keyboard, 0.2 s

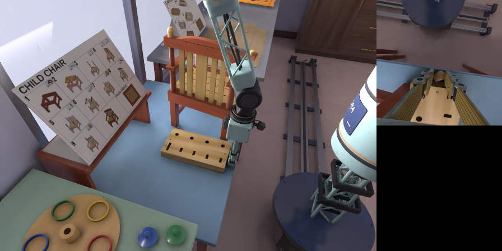R 195 791 621, 0 100 0, -31 0 -95, 35. Base. Camera 819, 0 70 72, 100 0 0

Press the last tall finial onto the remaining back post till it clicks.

> r9 s5 x10
